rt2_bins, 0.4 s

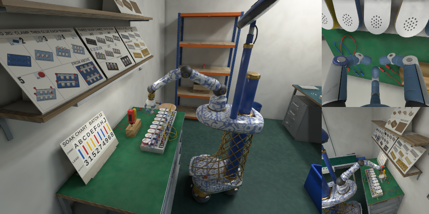R 651 68 101, 13 -19 -97, 44 89 -11, 20, tips 0 -18 133, 15 9 132, -16 9 132. Base. Camera 182 1418 837, 24 -87 -43, -97 -26 0

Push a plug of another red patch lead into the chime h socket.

0 128 128 128 128 128 128 218 128 128 128 128 128 128 128 128 128 149 39 128
